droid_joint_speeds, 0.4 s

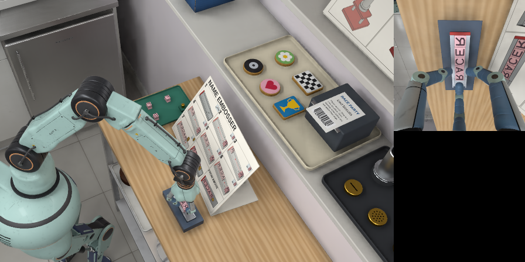R joints 70 32 97 11 48 -19, 164 -492 67, 0 -1 -100, 53 -85 1, 31, tips 0 -24 146, 20 11 146, -20 12 146. Torso joints 254. Base. Camera -484 -876 1544, 51 29 -81, 54 -84 5

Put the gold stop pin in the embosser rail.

[-0.20, -0.31, 0.33, 0.00, -0.05, 0.05, 0.82, 0.000, 0.002, 0.000, -0.001, 0.000, 0.001, 0.000, 0.000, 0.000, 0.000, 0.000, 0.000, 0.000]
